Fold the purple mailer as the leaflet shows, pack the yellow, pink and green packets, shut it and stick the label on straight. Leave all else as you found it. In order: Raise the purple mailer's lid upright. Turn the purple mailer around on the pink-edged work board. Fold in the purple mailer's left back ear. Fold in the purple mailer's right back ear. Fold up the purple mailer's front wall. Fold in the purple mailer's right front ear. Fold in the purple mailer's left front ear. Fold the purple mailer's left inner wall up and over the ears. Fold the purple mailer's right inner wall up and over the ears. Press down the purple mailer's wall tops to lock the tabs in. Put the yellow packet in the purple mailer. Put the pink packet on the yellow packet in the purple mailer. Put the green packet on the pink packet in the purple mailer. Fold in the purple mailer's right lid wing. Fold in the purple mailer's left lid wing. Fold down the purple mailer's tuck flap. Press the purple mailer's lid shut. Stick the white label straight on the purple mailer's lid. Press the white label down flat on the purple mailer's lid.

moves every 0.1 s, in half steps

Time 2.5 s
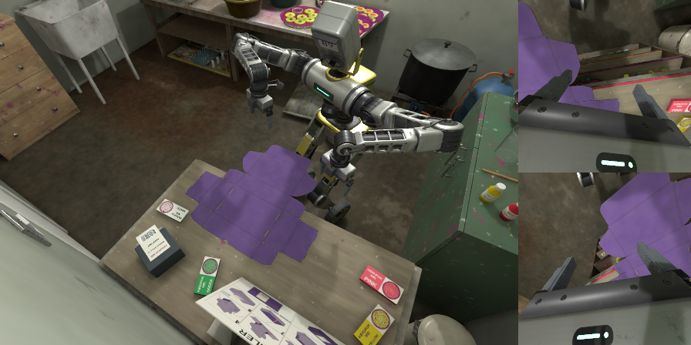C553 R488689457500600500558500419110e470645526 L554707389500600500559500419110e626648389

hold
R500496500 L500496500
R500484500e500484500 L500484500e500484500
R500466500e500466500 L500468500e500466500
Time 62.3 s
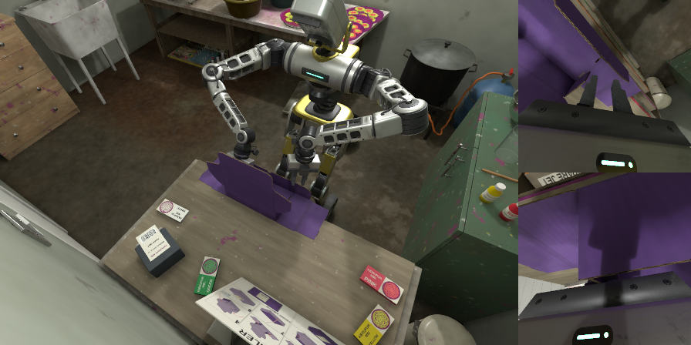C553 R458733408472584453586500448002e439658490 L524711393490599487598512513026e596630391

L550500548527418508474e554498502
L550522534527420508500e554508502
L547544519527424508500e555530499
L539556507524434508500e553554496
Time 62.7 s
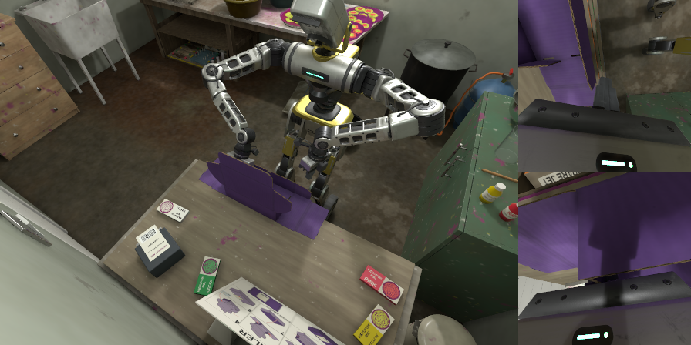C553 R458733408472584453586500448002e439657489 L535715401487599501572509569000e608633392

L530554499518448505500e544552497
L515534497511470502500
L503512498
hold
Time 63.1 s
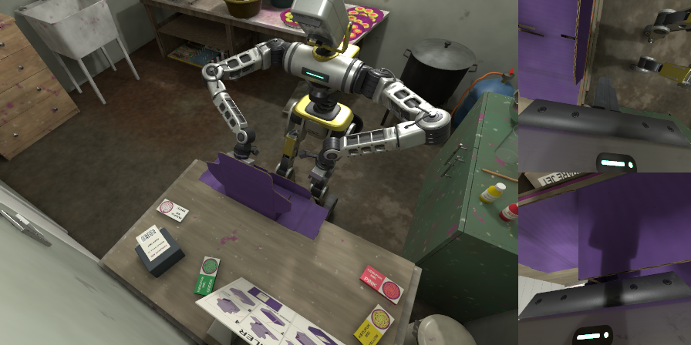C553 R458733408472584453586500448002e439657489 L539723401483598506552503585000e614640391

hold
hold
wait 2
L498502497
hold
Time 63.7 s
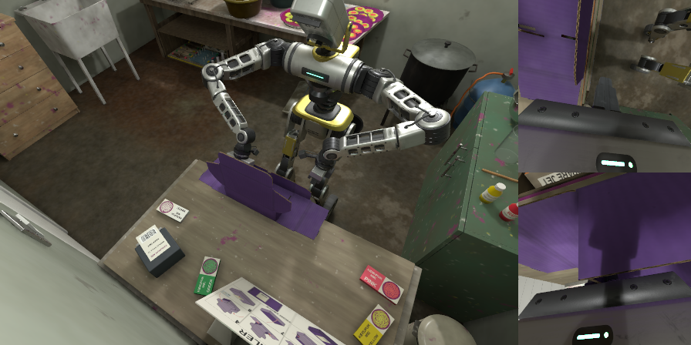C553 R458733408472584453585500448002e439657489 L539723401483598506552503585000e614640391

hold
hold
L485518486508500494500
L474532469515498490500
L473526453
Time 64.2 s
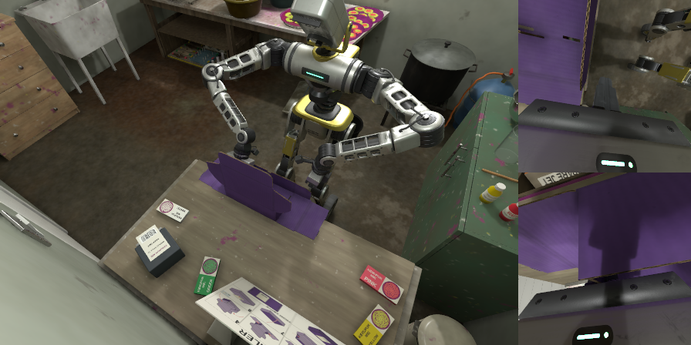C553 R458733408472584453585500448002e439657489 L536726398487598512552496585000e609642390

L477510448504500499526
L479502459
L475502474500500500528
R501518502500498500500 L465502488
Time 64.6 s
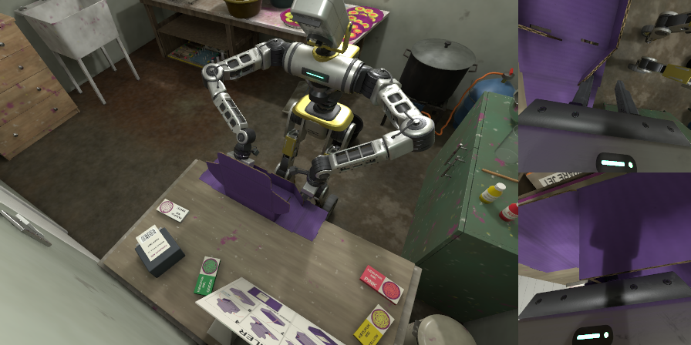C553 R458733408471584454585500447002e439658489 L531727389488598514552494585043e604645389

L457502498500500500509
L454502510
L452502515
L456502520
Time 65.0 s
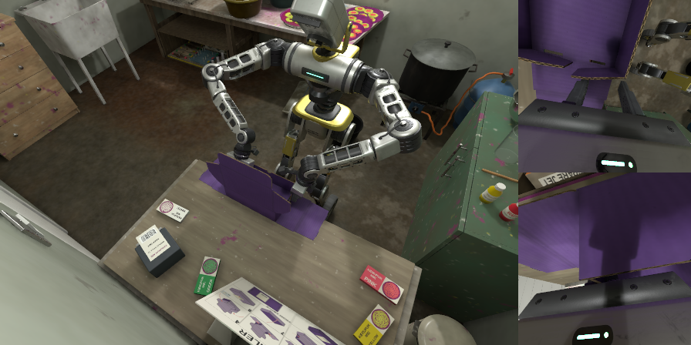C553 R458733408472584454585500448002e439657489 L522728391488598514552494585052e595646388

L460502523498500501491
L462500526e462492504
L464500529500500500482
L468500527
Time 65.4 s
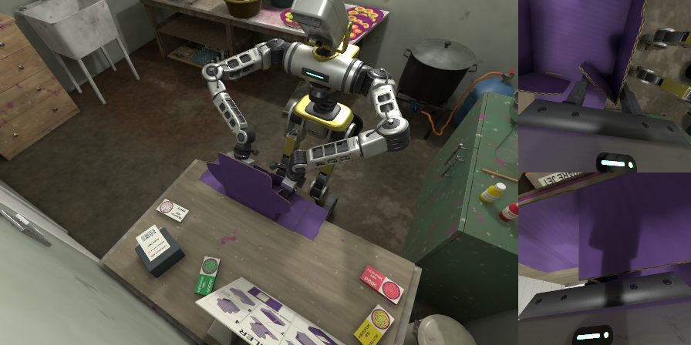C553 R458733408472584454585500448002e439658489 L513727397488598513552495585052e586645389

L474502522500500500474
L487502516
L497500509500500500474
L503500508
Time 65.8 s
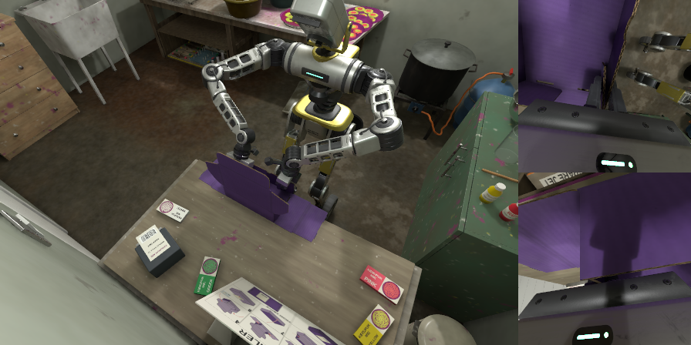C553 R457733408471584455584500446003e439658489 L510727401488598512552496585010e583644390

L502500506
hold
L502500503506502498500
hold
hold
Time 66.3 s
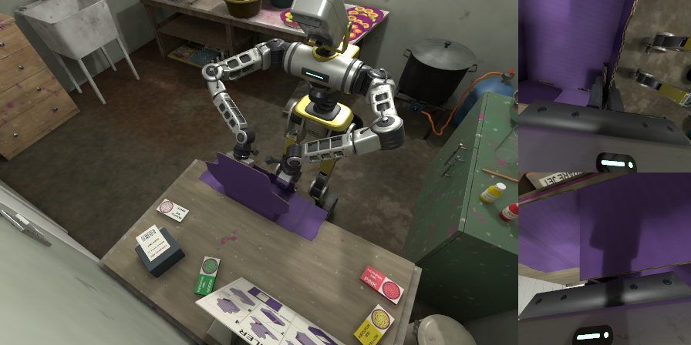C553 R457733408472584454585500447002e439658489 L511727401487599511551498586009e583644390

L497498495506502498525
L494490487
L499462484
L509434484506498498480
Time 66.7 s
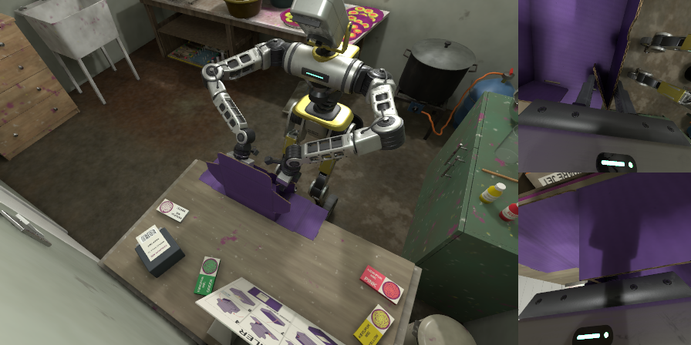C553 R458733408472584454585500448002e439657489 L510724399487598512552496585034e584643390

L528428474513480501500
L544440458519460504500
L556464450528446505500
L557486449532440505500e583510501
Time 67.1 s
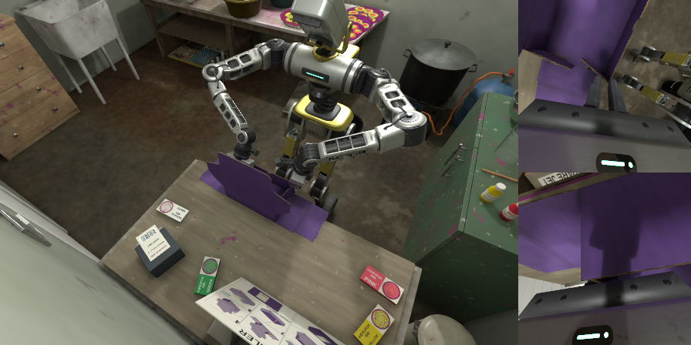C553 R458733407472584454585500448002e440658489 L519711392480595522528484595014e599640389

L557494449532436505500
L557496449531436506500
L564510452532436505500
L570526457532436505500
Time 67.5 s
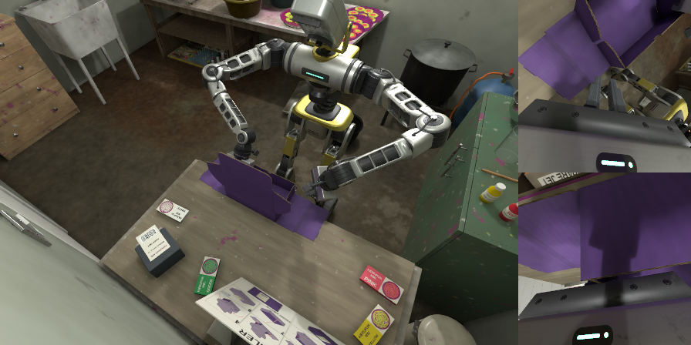C553 R458733407472584454585500448002e439658489 L533710381463588531483461590014e617645391

L578548466531438506500
L584568474531440506500
L579572478529444504500
L572564478525448505500
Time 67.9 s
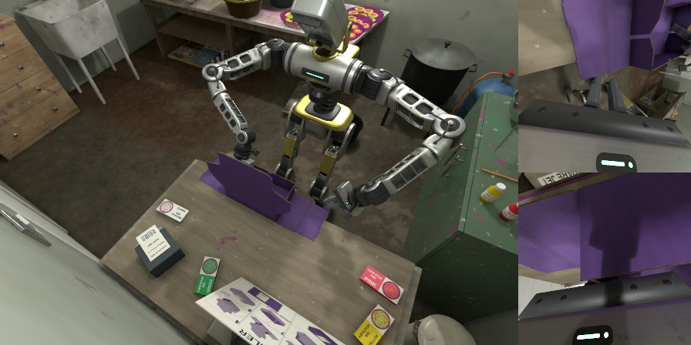C553 R458733407472584454585500448002e439658489 L550723375445578529448441562014e635653398

L562554482522456504500
L549544486517466503500
L526524492508480502500
L508508497
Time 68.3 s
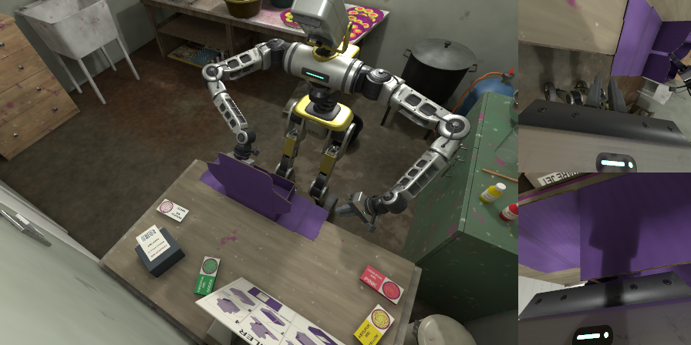C553 R458733407472584454585500448002e439658489 L561732372436573523437433539014e642657403

hold
hold
hold
L481532501
L463562503500502500500e455518470
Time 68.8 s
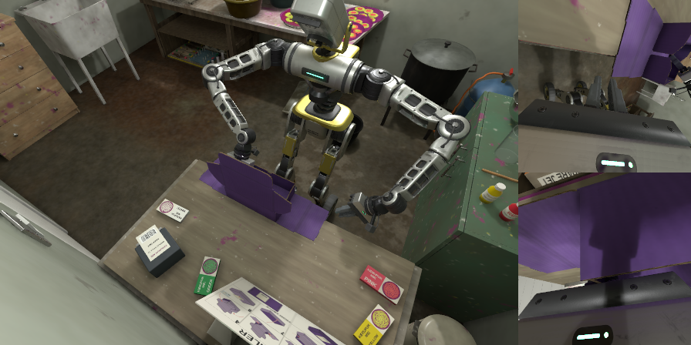C553 R458733407472584453585500448002e440658489 L560735372436573522437433539014e640658402

L457566508e450520469
L462548511
L475502510
L487454502
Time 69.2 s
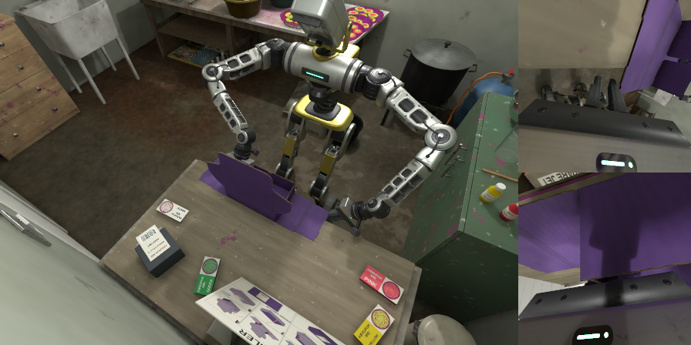C553 R458733407472584454585500448002e440657489 L552744374436573523437433539014e633660397

L485434496498498501500
L472436490497496502500
L455442473492490506500
L439444457484484508507
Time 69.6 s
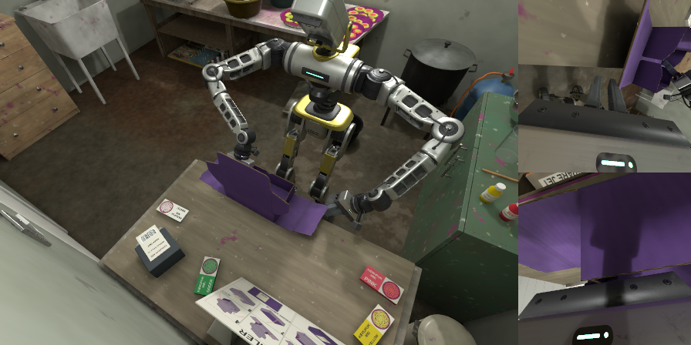C553 R458733407471584454584500446002e440658489 L547730371434573518437433539014e635655398

L421446452478482507500
L414448459479482505510e457464479
L423452487488488503500
L435458515495496503515
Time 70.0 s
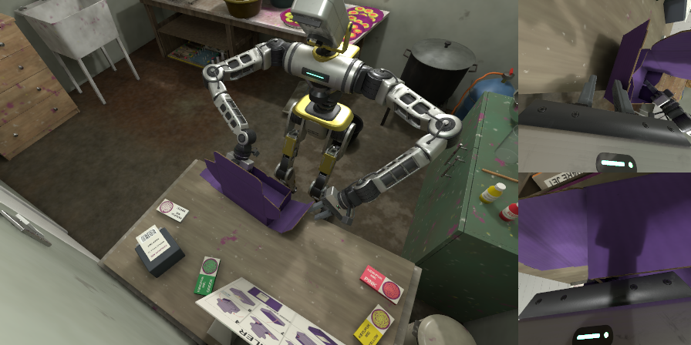C553 R457733408469584456583501444003e440658488 L531718364430571501435436541030e628649395

L448470526
L454478524500498500515e472482490
L455490523e472490490
L456500525500500500510
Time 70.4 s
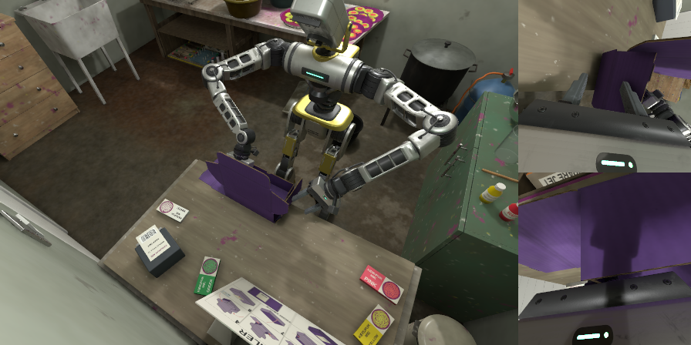C553 R457733407471584454585500447002e440658489 L521713370430571500435436540060e621645393

L458510524
L460516523e464496490
L463520523e464502490
L464520522499500498496
